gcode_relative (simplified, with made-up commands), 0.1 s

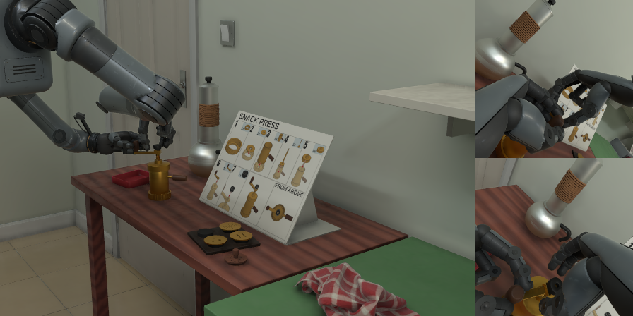R 480 -75 165, 0 0 -100, 100 -6 0, 44, tips 14 16 123, 26 75 124, 6 78 124, -13 40 63. L 438 -27 162, -16 -99 -4, -99 16 0, 12, tips 17 -35 123, 25 -64 125, 6 -64 125, -14 -43 56. Base. Camera -669 -1480 616, 71 66 -27, 68 -73 0

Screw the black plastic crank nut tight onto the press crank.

T1 G91 G1 X0.0 Y0.0 Z0.0 A0.0 B0.0 C0.0 S43.9
T1 M100 (thumb) 0.5 1.0 -0.1
T2 G91 G1 X0.0 Y0.0 Z0.0 A0.0 B0.0 C0.0 S0.0
